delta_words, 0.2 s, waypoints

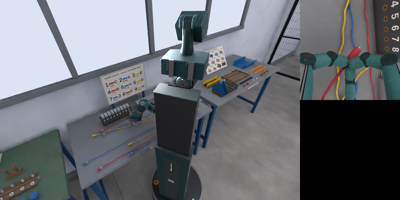R -239 952 927, -53 79 32, 11 -31 95, 3, tips 0 -12 137, 6 4 134, -9 5 137. Base. Camera 1030, -5 62 79, 100 8 0

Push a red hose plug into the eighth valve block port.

R left 6 up 3 away 18 cw 9 tipleft 1 close 3t500504498i499499499m505497496 B500500500
